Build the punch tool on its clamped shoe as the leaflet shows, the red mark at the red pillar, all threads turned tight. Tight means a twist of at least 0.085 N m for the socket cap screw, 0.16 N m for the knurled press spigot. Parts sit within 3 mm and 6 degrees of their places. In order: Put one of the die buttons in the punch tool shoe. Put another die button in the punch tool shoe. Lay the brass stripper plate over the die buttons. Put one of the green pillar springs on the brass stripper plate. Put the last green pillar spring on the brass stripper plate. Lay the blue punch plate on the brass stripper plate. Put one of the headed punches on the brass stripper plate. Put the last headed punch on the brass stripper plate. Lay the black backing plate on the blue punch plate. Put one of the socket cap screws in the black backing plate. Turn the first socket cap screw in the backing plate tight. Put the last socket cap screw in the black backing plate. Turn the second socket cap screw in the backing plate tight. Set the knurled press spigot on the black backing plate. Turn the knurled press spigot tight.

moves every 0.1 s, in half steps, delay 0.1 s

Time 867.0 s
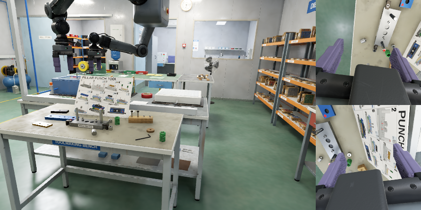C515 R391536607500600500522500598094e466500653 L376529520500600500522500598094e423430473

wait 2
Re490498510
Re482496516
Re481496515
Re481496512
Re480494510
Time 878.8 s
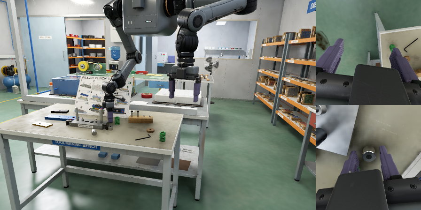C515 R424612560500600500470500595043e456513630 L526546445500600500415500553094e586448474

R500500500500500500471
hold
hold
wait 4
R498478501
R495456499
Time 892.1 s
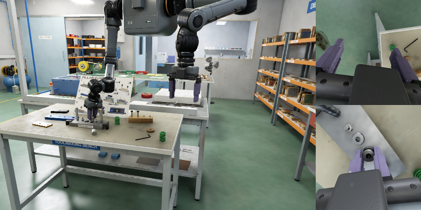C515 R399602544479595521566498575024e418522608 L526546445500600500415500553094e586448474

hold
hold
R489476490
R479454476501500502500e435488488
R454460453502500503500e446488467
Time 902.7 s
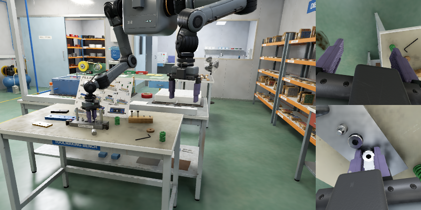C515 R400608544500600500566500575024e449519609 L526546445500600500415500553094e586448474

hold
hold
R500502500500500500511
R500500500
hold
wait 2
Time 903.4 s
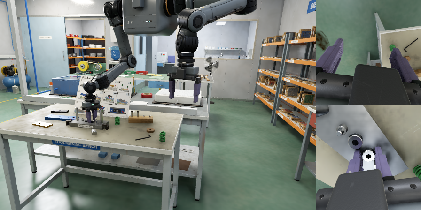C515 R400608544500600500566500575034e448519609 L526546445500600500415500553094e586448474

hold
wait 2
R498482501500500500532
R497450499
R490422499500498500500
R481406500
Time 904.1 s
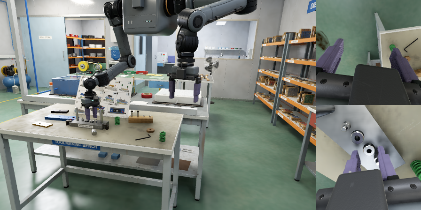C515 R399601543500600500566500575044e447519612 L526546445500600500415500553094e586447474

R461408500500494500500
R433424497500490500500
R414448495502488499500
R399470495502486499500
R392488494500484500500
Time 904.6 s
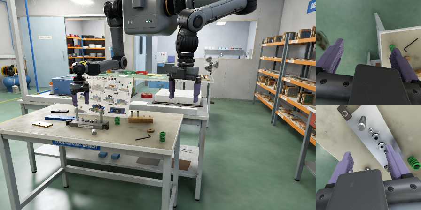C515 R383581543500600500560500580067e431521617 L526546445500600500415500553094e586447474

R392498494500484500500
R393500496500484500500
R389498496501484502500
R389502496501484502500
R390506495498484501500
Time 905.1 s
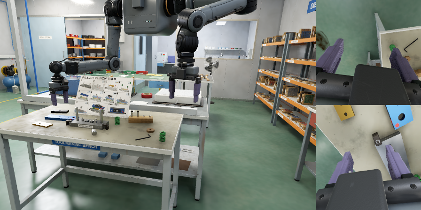C515 R352580541500600500546500589067e421522600 L526546445500600500415500553094e586447474

R402524495498486501500
R416552496501488502500
R439566499501492502500
R467564499499496503500
R488546500499498503500
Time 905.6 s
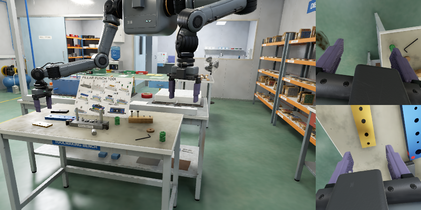C515 R329592540501600500536500593067e406517585 L525546445500600500415500553094e586447474

R498522501
hold
hold
R500500500
R496512500
R486530504
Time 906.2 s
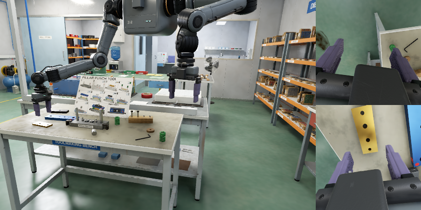C515 R329596540500600500535501593067e403516582 L526546445500600500415500553094e586447474

R479548508
R479560508
R482556506
R492546502500498500500
R498532501
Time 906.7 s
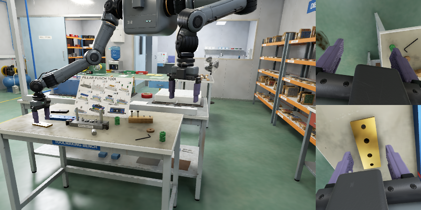C515 R324609541500600500536500593067e395512578 L526546445500600500415500553094e586447474

R500520500
R498510501
hold
hold
R502500499500500500460
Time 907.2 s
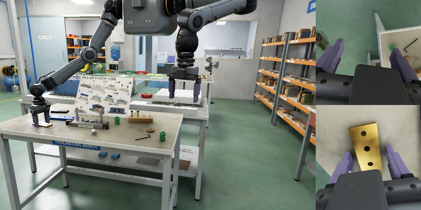C515 R324614541500600500535500594067e390509577 L526546445500600500415500553094e586447474

R502500499500500500460
R500500500500500500460
R500500500
R500500500500500500460
R500500500500500500460
R500500500500500500490
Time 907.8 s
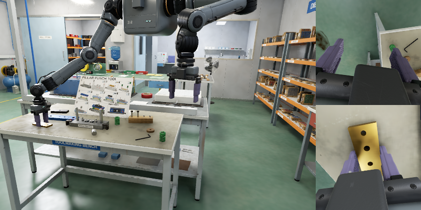C515 R324614541500600500535500594044e390509577 L526546445500600500415500553094e586448474

R500500500500500500490
R500500500500500500490
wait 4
R500474500
R506450499
R534448491500498500500
R568460485500496500500
R589474482500496500500
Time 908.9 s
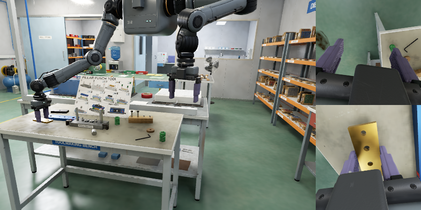C515 R327606541500600500534500594044e400514580 L525546445500600500415500553094e586448474

R595484481500494500500
R594488479500494500500e568518536
R595490481500494500500
R597490482500494500500
R598488481500496500500
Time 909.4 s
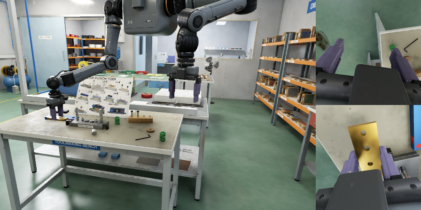C515 R353602536499600500529500596044e421521590 L526546445500600500415500553094e586447474

R597488480500496500500
R595488481500494500500
R595488481502494499500
R594488482501494497500
R579490484499496498500
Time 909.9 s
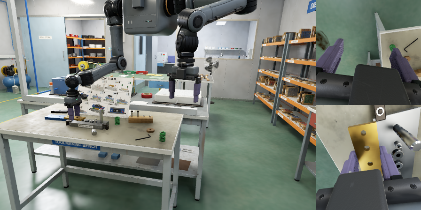C515 R381599531499600500525500597044e433522600 L526546445500600500415500553094e586447474

R558494489500496500500
R529496494
hold
hold
hold
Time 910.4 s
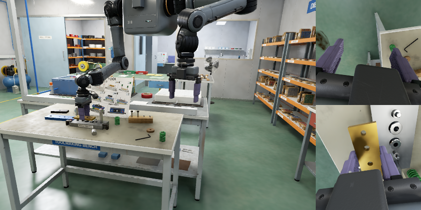C515 R394597529499600500522500598044e435522604 L526546445500600500415500553094e586447474

R502500522
R501502546
R504506570
R505508571
R504516551
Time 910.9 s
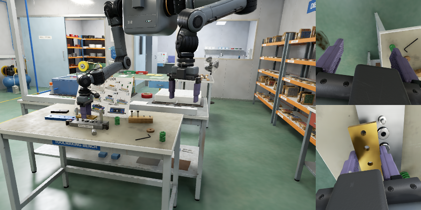C515 R395598538499600500522500598044e440521610 L526546445500600500415500553094e586447474

R501520521
R499516503
R498512501
R500512500
R500510500
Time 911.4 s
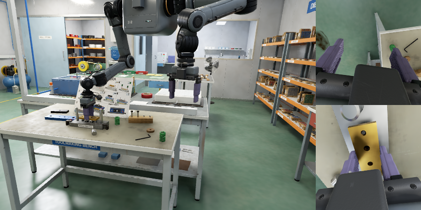C515 R395603545499600500522500598044e445520612 L526546445500600500415500553094e586447474

hold
hold
R500502500500500500510
R500502500500500500509
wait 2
R500500500
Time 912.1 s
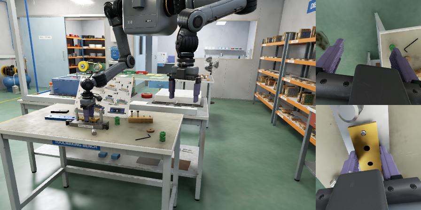C515 R395605545499600500522500598051e445519611 L526547445500600500415500553094e586447474

hold
hold
hold
R500494500
R500466500
R503436501500502500500
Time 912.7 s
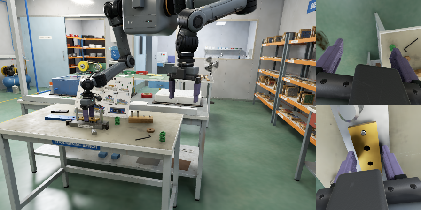C515 R395604545499600500522500598053e445520612 L526546445500600500415500553094e586447474

R513412502500504500500
R527402503500508500500
R549410504500516500500
R570426505499522498500
R592452506501530497500
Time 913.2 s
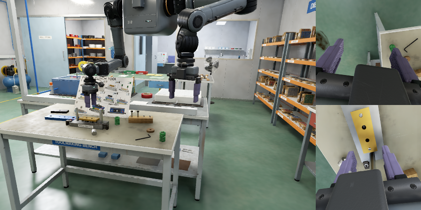C515 R401581545498600499529501596053e430519626 L526546445500600500415500553094e586447474

R606476507501534497500e425488519
R610496509502536499500e444492503
R608514510501536497500e464500486
R593540508499530498500e511508484
R576562506500524500500e560512495
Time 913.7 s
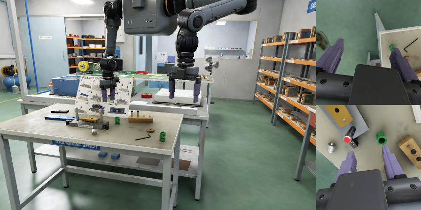C515 R429576547499600500557501582053e411516630 L526547445500600500415500553094e586448474

R553566503502516499500e589508505
R526556501499508498500e590502512
R508532502e554498510
R501510502500500500500e516498504
hold
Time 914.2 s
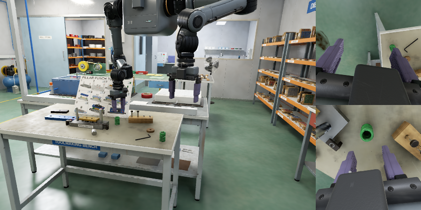C515 R441591549500600500567500574053e429518630 L526547445500600500415500553094e586448474

hold
R492522510
R482542517500502500500
R485550518
R488550512
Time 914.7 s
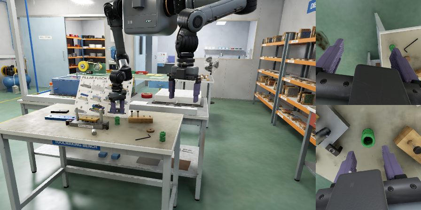C515 R439595550500600500568500574053e436516632 L526546445500600500415500553094e586447474

R494548506
R499542503
R500530500
R500518500
R498508501
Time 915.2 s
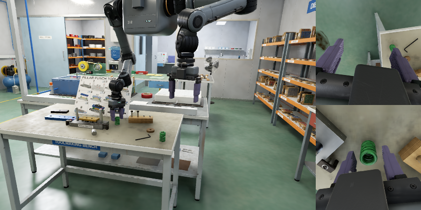C515 R437608552500600500568500574053e447515630 L526546445500600500415500553094e586447474

R500502500
hold
R500500500500500500460
R500500500500500500460
R500500500500500500460
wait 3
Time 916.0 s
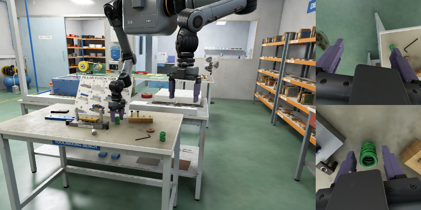C515 R437609552500600500568500574051e447515630 L526546445500600500415500553094e586447474

R500500500500500500460
R500500500500500500464
hold
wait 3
R500474500
R493448500500496500500
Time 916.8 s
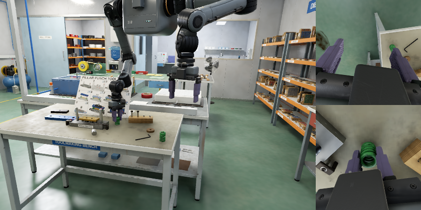C515 R437609552500600500568500574031e447515630 L526546445500600500415500553094e586447474

R465440500500482500500
R436444498500466500500
R416452499500456500500
R407460499500452500500
R407462499500452500500
